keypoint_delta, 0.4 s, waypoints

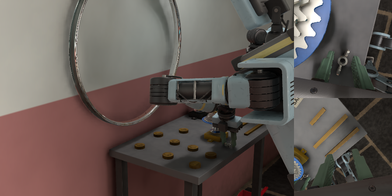R 486 407 1761, 0 100 -1, 93 0 37, 36. L 327 602 1511, 15 97 19, 77 1 -64, 34. Base. Camera 620, 0 26 97, 100 1 0

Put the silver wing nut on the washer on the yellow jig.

R500500500 L500500500479501517521501483
